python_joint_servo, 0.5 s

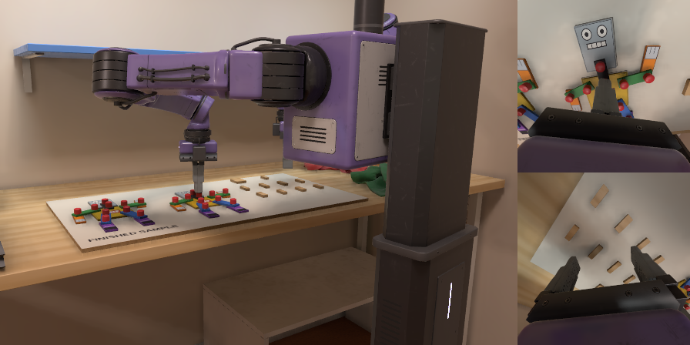R joints 130 37 41 121 -53 -67 38, 419 -160 86, -1 0 -100, -70 71 1, 94. L joints 91 45 76 111 58 93 8, 453 143 45, 0 0 -100, -51 -86 0, 0. Torso joints 716. Base. Camera -518 833 321, 72 -67 -19, -68 -73 1
right.servo_j([2.266, 0.645, 0.708, 2.107, -0.918, -1.165, 0.661])
right.gripper.move(0.094)
left.servo_j([1.585, 0.783, 1.333, 1.939, 1.010, 1.624, 0.148])
left.gripper.move(0.000)
torso.move(0.716)
base.move(0.000, 0.000, 0.000)

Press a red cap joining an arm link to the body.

right.servo_j([2.262, 0.647, 0.708, 2.107, -0.923, -1.163, 0.662])
left.servo_j([1.593, 0.887, 1.326, 1.973, 1.005, 1.624, 0.079])
torso.move(0.717)
